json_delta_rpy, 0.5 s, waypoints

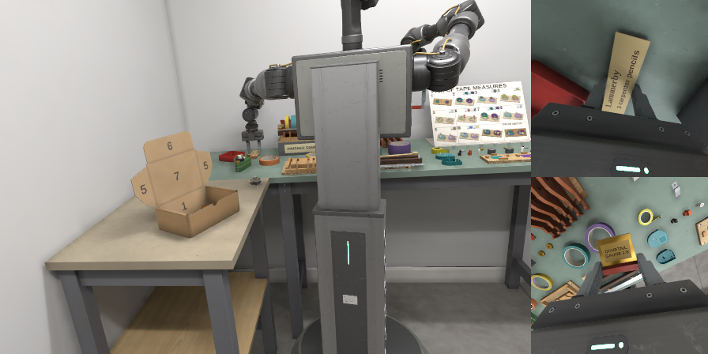R 580 -194 1103, 0 0 -100, -17 -99 0, 59. L 580 598 893, 0 0 -100, 20 -98 0, 44. Base. Camera -1234 -169 1365, 89 35 -30, 34 -94 -10

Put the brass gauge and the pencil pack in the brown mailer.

{"right": {"position": {"x": -0.1, "y": -0.1, "z": 0.5}, "grip": 0.49}, "left": {"position": {"x": 0.3, "y": 0.1, "z": 77.9}, "grip": 0.37}}
